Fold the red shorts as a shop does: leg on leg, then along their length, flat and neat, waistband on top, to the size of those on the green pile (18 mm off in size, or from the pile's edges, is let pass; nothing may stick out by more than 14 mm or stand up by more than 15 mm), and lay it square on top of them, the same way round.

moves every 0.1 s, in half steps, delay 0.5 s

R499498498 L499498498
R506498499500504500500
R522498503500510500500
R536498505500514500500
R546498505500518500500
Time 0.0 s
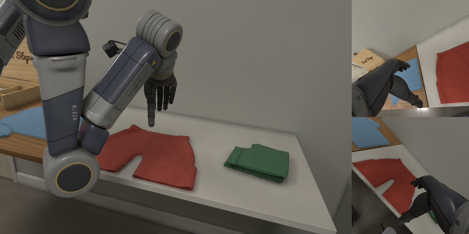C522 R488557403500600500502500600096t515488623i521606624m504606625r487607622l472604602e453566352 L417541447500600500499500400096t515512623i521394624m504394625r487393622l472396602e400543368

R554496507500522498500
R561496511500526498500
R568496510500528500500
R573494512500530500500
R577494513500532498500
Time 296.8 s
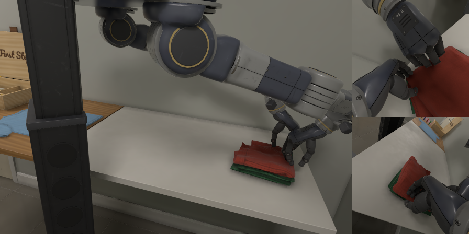C522 R606602425506600497407507537014t515533624i521562625m504561626r487562622l472564609e571529376 L606602452493600502408493538040t515481625i521426625m504426625r488425621l472423609e516526490

R496504499i500500501 Lt500500499
R496502499500500498500
hold
hold
hold
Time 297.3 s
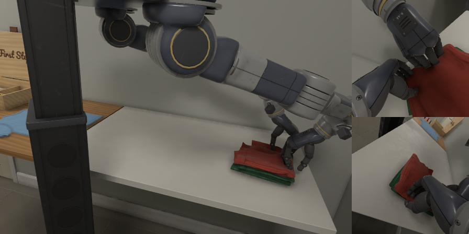C522 R606606425506600497407507537014t515533624i521561625m504561625r487562622l472564609e570531379 L606605452493600502408493538040t515481625i521426625m504426625r488425621l472423609e517527489

R496504499 L496504501i500500501
R496506499m499501500
Ri500501500 L498504500t501500501
R496504499 L498506500
R497506497i500502500
R497508497 L496506501
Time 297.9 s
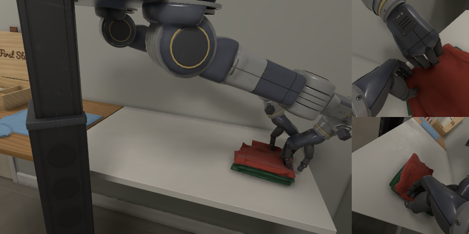C522 R606606425507600497407507537013t515532624i521561626m504561625r487562622l472564609e570532379 L606606452493600502408493538040t515481624i521426625m504426625r488425621l472423609e517528489

Li500499499
R496506499m501502501 L496506501
R496508499i500503501r501501500 L496508501
hold
R495508497i501503501
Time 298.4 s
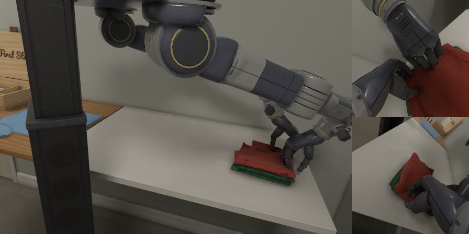C522 R607607425507600497407507537013t515532624i521560625m503561625r487562621l472564609e569532381 L606606452493600502408493538040t515481625i521426626m504426625r488425621l472423609e517528488

Rm500502501 L496508499m500499500
R497508497i501504501r499501501 Li500500501
Lt501501500
Rm500503501 L496506501
hold
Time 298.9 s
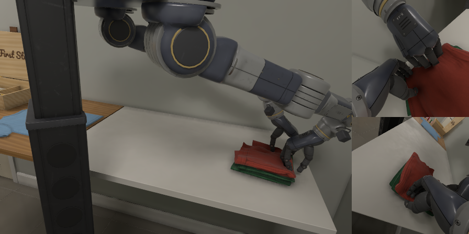C522 R607607425507600498407507537013t515532624i521560625m504561625r488562621l472564609e569532382 L606607452494600502408493538040t515481625i521426625m504426625r488425621l472423609e517528488

Ri500504502
R497506497m499502501 L496504501
R497496497r500499500 L494494501
R495484497500500500500i500504501 L494484501500500500500
R495476497m500502501 L494476501m500499501
R495470495500502502500m500501501 L490470500500500498500
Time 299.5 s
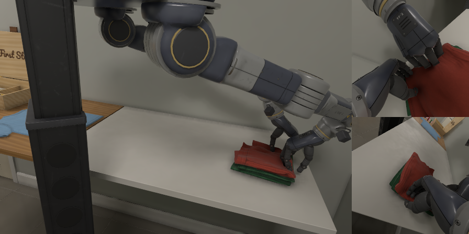C522 R607608425507600498407507537014t515532624i522561625m504561625r488562622l472564609e569532382 L606607452494600502408493537040t515481625i521426626m504426625r488425621l472423609e517529488

R493466494m500499500 L485466501t499500500m500501500
R491464494i500498499 L483466502499500498500
R492468492i500497499 L479468501
R494470492501500502500 L475472500
R494472490 L470474503499500498500e487476528
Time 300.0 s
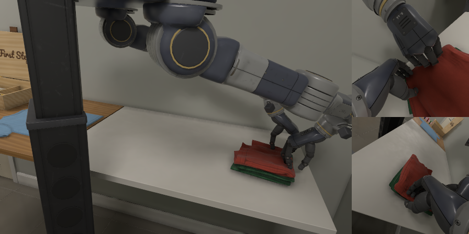C522 R607604425506600498407507537016t515532624i521564626m504563626r488562622l472564609e570531378 L605603452494600502408493538041t516481625i521426626m504425626r488425621l472423609e516527490

R493474488501502502500 L464478504
R491478487 L458480502
R491482486500500502500 L452480501499502498500
R492484484500500502500e503490488 L448486504
R489486485 L443490505
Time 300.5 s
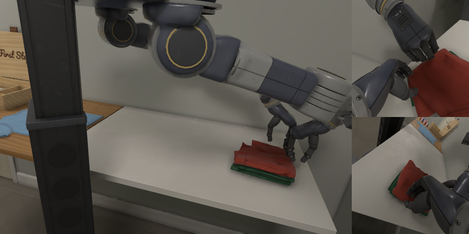C522 R606596423505600498407505537015t515532624i521562626m504562626r488561622l472564609e572529371 L600595452495600502408495538040t515481625i521426626m504426625r488425621l472423609e513521497

R490490483501502502500 L439492504500500500500
R490492481 L435494505e465482533
R490494481 L435496505499500498500e463482532
R490494483500500502500 L435498505e464486528
R492496484 L435498505
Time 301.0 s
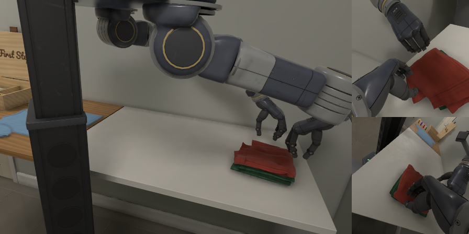C522 R604590420503600498408503538015t515532624i521562626m504562626r488561622l472564609e573527365 L589591453498600501408497538040t515481625i521426626m504426625r488425621l472423609e507515507

R492498484501500502500 L436500503
R492500484 L440502502500502500500
R493498486 L446500501
L467500502500500500500
hold
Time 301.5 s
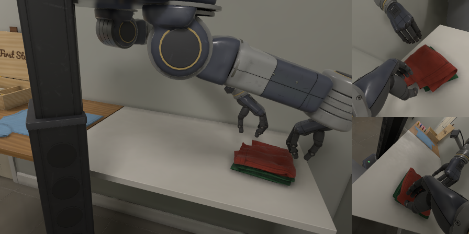C522 R602589415501600499408501539015t515532624i521562626m504562626r488561622l472564609e573528358 L572589455499600500408499538040t515481625i521426626m504426625r488425621l472423609e497510516

hold
hold
hold
R496498499
L492500498t500507500i500492500m500492500r500492500l500492500
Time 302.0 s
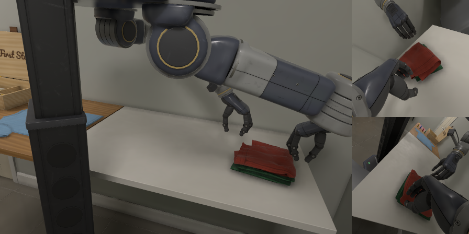C522 R601589412500600500408500539015t515532624i521562626m504562626r488561622l472564609e572528354 L559590456500600500408500539040t515481625i521426626m504426625r488425621l472423609e488510522

L484500498499500498500t500516500i500484500m500484500r500485500l501487500
L476500498t500523500i500477500m500477500r500480500l500483497
L471500499t500524498i500477498m500476500r500476500l500484495e484500508
L469500499i500485498l500489495e484498508
L470502497499500498500l500492496e479508509
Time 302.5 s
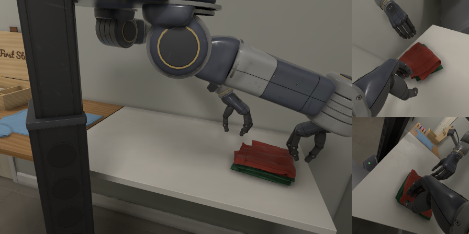C522 R601589412500600500408500539015t515532624i521562626m504562626r488561622l472564609e572528354 L560590456499600500408499539041t515481625i521425626m504426625r488425621l472423609e488510522

L468504494499500498500l499493496
L468506496r500499500
L470508497500500498500
L472512497499500496500
L474512496
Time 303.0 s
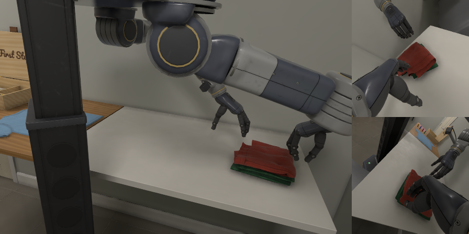C522 R601589412500600500408500539015t515532624i521562626m504562626r488561622l472564609e572528354 L553590455501600499408501539096t515510623i521395624m504395626r488395622l473401605e484511524

L476514496499500498500
L479518495
L483518496499500498500
L484520496
L487520495499500498500
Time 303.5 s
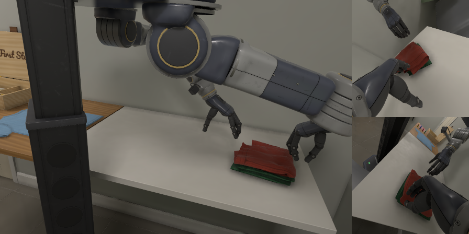C522 R601589412500600500408500539015t515532624i521562626m504562626r488561622l472564609e572528354 L546592454504600498408504539096t515512623i521394624m504394626r488393622l473399604e477517526

L491520496
L490520498500500498500
L492520498501500496500
L496518499
L496516499499500498500
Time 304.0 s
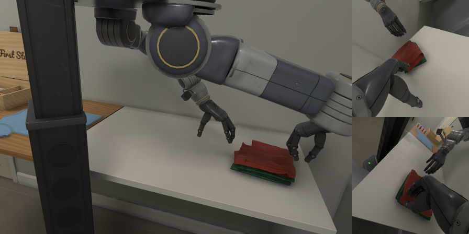C522 R601589412500600500408500539015t515532624i521562626m504562626r488561622l472564609e572528354 L541597453505600497408506539096t515512623i521394624m504394626r488393622l473398604e471524527

L498514500
L498510500
L498504500
hold
hold
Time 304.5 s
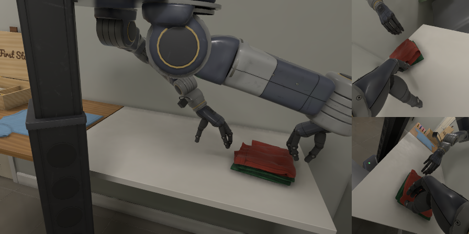C522 R601589412500600500408500539015t515532624i521562626m504562626r488561622l472564609e572528354 L540603453508600497408508539096t515512623i521394624m504394626r488393622l472398604e467531526

hold
hold
hold
hold
hold
L498500500
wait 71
Lt500501500i500498500m500499500
Lt501507497i500492496m500495497r500498499
Lt500515493i500485492m500488493r500492495l499494496
Lt501520487i500480486m500481487r500487492l498487491
Lt502518486i500481485m500481486r500480486l498484487
Lt499509491r500485489l498484485
Lt499504496m500494495r500491492
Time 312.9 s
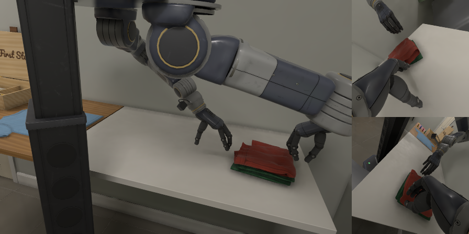C522 R601589412500600500408500539015t515532624i521562626m504562626r488561622l472564609e572528354 L540605453508600497408509539096t515512623i521394624m504394626r488393622l472397603e466534525

Lt499501498r500496496l499494493
hold
L494502501
L489508503501502504500e510484502
L486514507502502507500e514482503
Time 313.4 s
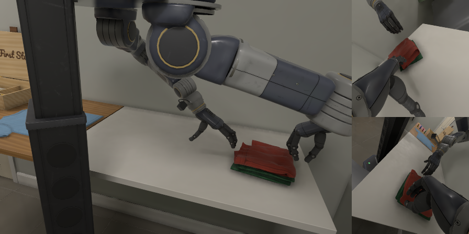C522 R601589412500600500408500539015t515532624i521562626m504562626r488561622l472564609e572528354 L540605453508600496408509539096t516535608i521372609m504371610r487373608l470381590e466534525

L490522506504500507500e515494499
L493526502502500507500
L496528501501500504500
L498526500501500502500
L500522498
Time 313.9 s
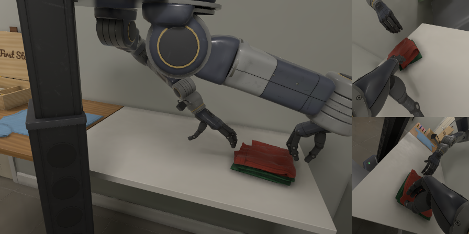C522 R601589412500600500408500539015t515532624i521562626m504562626r488561622l472564609e572528354 L539606453507600497408508539096t515536606i521370607m504370608r487369605l469375583e466533526

L500516498
L502510499
L505504497
L507500496
L507500496
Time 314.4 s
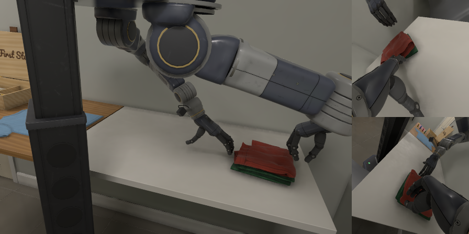C522 R601589412500600500408500539015t515532624i521562626m504562626r488561622l472564609e572528354 L538613455502600499408502539096t515536606i521370607m504370608r487369605l469375583e468534525

L507500496
L507498496
L507498496
L507498498
L505498497
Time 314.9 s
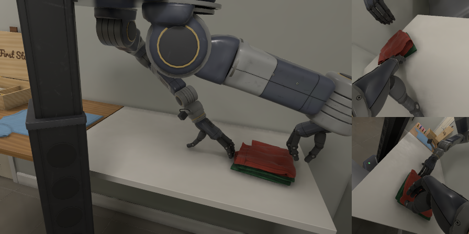C522 R601589412500600500408500539015t515532624i521562626m504562626r488561622l472564609e572528354 L539615454502600499408502539096t515536606i521370607m504370608r487369605l469375583e470536524

L504498499
L504500499
L502500499
hold
L499498498
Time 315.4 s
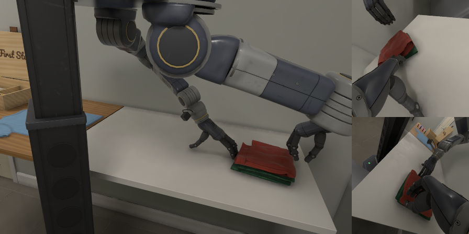C522 R601589412500600500408500539015t515532624i521562626m504562626r488561622l472564609e572528354 L541615453502600499408502539096t515536606i521370607m504370608r487369605l469375583e472536523

hold
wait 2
R487500519
R474500539499500498500
R466502554497500495500
R465502557498500493500e502498525
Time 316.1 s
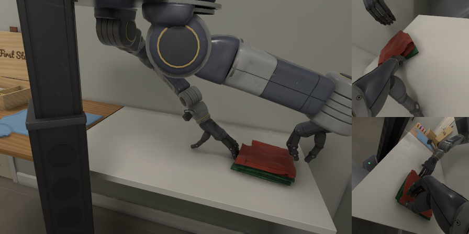C522 R601589412500600500408500539015t515532624i521562626m504562626r488561622l472564609e572528354 L543615453502600499408502539096t515536606i521370607m504370608r487369605l469375583e473536522

R465502559498500493500e503496532
R465504557498500493500e499500531
R464508555498500493500e498502533
R467510552498500491500e498502533
R470510546498500491500e498502533
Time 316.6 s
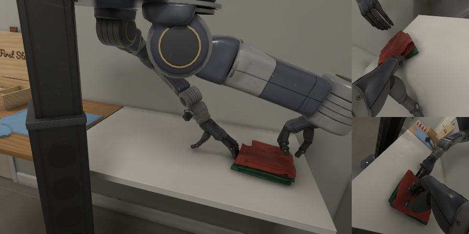C522 R596589421502600498408503539015t515532624i521562626m504562626r488561622l472564609e572529357 L543615453502600499408502539096t515536606i521370607m504370608r487369605l469375583e473536522

R472512540498500493500e497502530
R476514531498500493500
R481516526498500491500
R485518519499500494500
R488518514
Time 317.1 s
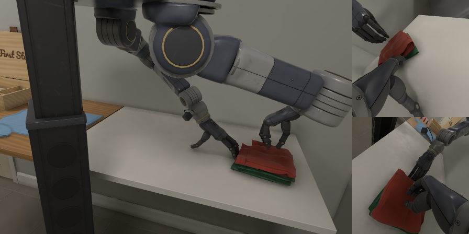C522 R588591436509599496408510538015t515532624i521562626m504562626r488561622l472564609e572529365 L543615453502600499408502539096t515536606i521370607m504370608r487369605l469375583e473536522

R490518508500500498500
R493518504
R496518501
R498516500
R499518498
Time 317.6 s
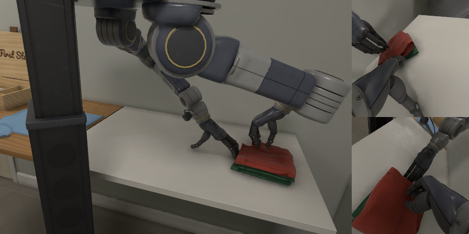C522 R583596444515599493409517538015t515532624i521562626m504562626r488561622l472564609e572530371 L542615453502600499408502539096t515536606i521370607m504370608r487369605l469375583e473536522

R499522498
R498520500
R498514500m501499500
R499508498
R499506498r500501500
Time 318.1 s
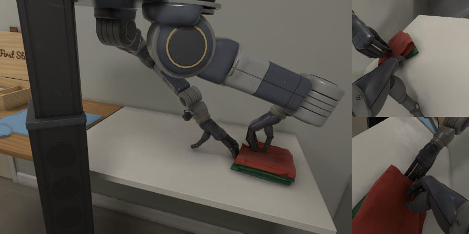C522 R582601445516598493409517538015t515532624i521562626m504562626r488561622l472564609e571532373 L542615453502600499408502539096t515536606i521370607m504370608r487369605l469375583e473536522

Rm500501500
hold
hold
R498494500i500502500r500501500
R500486500m499502500
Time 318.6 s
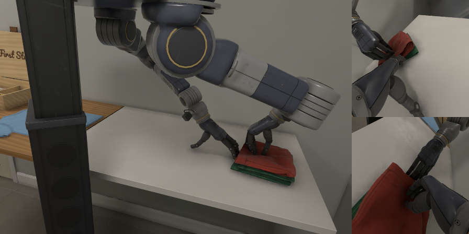C522 R582605445516599494409517538013t515532624i521560625m504560625r488561622l472564609e570535374 L542615453502600499408502539096t515536606i521370607m504370608r487369605l469375583e473536522

R504476499t499500500r500501500e507482506
R511472498
R522480495m500499500
R530492495i500499500
R526508496t501500500
R515520497r500499500
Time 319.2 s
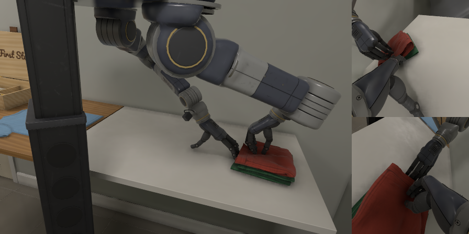C522 R582603445516599493409517538014t515532624i521562625m504562625r488562622l472564609e570534374 L542615453502600499408502539096t515536606i521370607m504370608r487369605l469375583e473536522

R505524497
R500520498
R499512498
hold
R499494498
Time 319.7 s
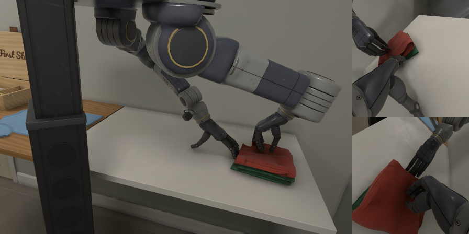C522 R589602445516599493409517538014t515532624i521561625m504561625r488562622l472564609e570531376 L542615453502600499408502539096t515536606i521370607m504370608r487369605l469375583e473536522

R500486498i500501501m501501501
R505476497
R511472497
R520480495
R529492493m499500500
